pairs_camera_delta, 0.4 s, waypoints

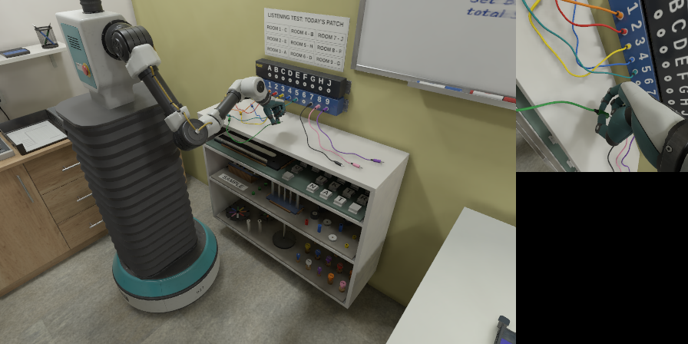R 84 -205 1366, 37 85 37, 39 -51 77, 0, tips 16 36 107, 21 56 110, 6 46 62, -10 44 55, -23 42 50. Base. Camera 1549, -3 -81 -58

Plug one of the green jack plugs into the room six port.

position x=-12 y=+30 z=+12 rotation rx=+6.3 ry=+13.8 rz=+8.2 thumb thumb_x=+1 thumb_y=+11 thumb_z=-6 index index_x=+0 index_y=-13 index_z=-8 middle middle_x=+0 middle_y=+0 middle_z=+1 ring ring_x=-1 ring_y=+0 ring_z=+0 little little_x=+0 little_y=+0 little_z=+0 | base forward=+0 left=+0 turn_left=+0.0
